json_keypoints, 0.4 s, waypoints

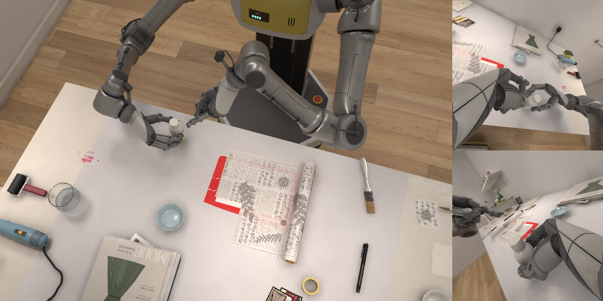R 524 -200 65, -44 76 -47, 86 50 0, 40, tips 13 19 134, 25 74 136, 6 77 136, -11 75 131. L 478 -138 184, -6 -83 -56, -88 -22 42, 0, tips 27 -85 102, 30 -114 134, 6 -43 74, -11 -40 63. Camera 996 205 1142, -38 -19 -90, -32 94 -7
{"right": {"points": [577.4, -291.6, 120.6, 497.9, -215.1, 64.6, 550.1, -184.7, 64.7], "thumb": [13.4, 18.7, 133.9], "index": [24.6, 73.8, 135.9], "middle": [6.4, 76.8, 135.7], "ring": [-11.1, 75.1, 131.4]}, "left": {"points": [484.7, -38.5, 250.8, 468.8, -140.2, 188.3, 486.5, -135.8, 180.0], "thumb": [27.1, -84.7, 102.4], "index": [30.3, -114.5, 134.0], "middle": [5.7, -42.6, 73.8], "ring": [-10.9, -40.5, 63.3]}}

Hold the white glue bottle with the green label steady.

{"right": {"points": [577.3, -291.7, 120.6, 505.8, -210.5, 64.7, 542.0, -189.4, 64.7], "thumb": [17.7, 58.8, 122.1], "index": [22.7, 55.5, 129.4], "middle": [6.4, 65.7, 132.1], "ring": [-11.2, 68.0, 129.9]}, "left": {"points": [484.8, -38.5, 250.7, 469.0, -140.2, 188.2, 486.6, -135.9, 179.9], "thumb": [27.2, -85.3, 101.9], "index": [30.9, -117.8, 131.6], "middle": [6.3, -42.4, 71.6], "ring": [-10.8, -40.4, 62.9]}}
